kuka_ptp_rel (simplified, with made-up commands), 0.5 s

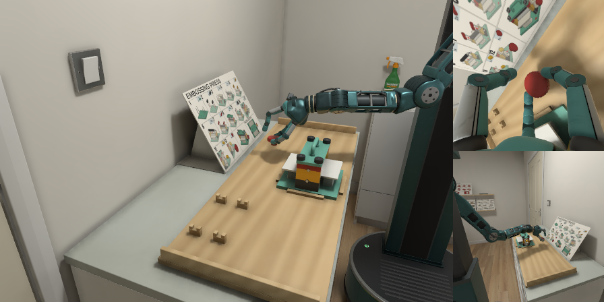R joints 67 23 68 -56 -19 -120, 278 -597 106, 12 -64 -76, -4 76 -64, 48, tips 0 -31 152, 29 17 154, -29 17 153. Torso joints 732. Base. Camera 1312 -329 528, -83 -36 -42, -39 92 -1

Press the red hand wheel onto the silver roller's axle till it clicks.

PTP_REL {A1 1.01, A2 -3.17, A3 13.02, A4 18.75, A5 -16.92, A6 -3.21}
GRIP(33.8)
